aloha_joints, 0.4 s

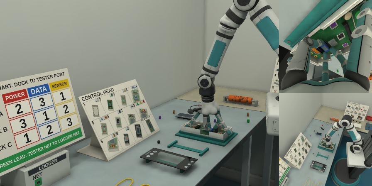R joints 21 30 128 -20 25 103, 409 -176 43, -9 -12 -99, -27 -95 14, 29, tips 0 -22 146, 108 -35 133, 13 17 147, -14 19 146, -109 -36 133. Torso joints 700. Base. Camera 214 1349 616, 34 -91 -25, -94 -34 -3
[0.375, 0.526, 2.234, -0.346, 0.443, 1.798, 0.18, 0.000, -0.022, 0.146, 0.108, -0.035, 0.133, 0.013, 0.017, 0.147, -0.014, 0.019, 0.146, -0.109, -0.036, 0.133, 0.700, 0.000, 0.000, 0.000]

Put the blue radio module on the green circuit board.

[0.375, 0.526, 2.234, -0.346, 0.443, 1.798, 0.20, 0.000, -0.023, 0.146, 0.108, -0.035, 0.133, 0.014, 0.019, 0.147, -0.016, 0.020, 0.146, -0.110, -0.036, 0.132, 0.700, 0.000, 0.000, 0.000]
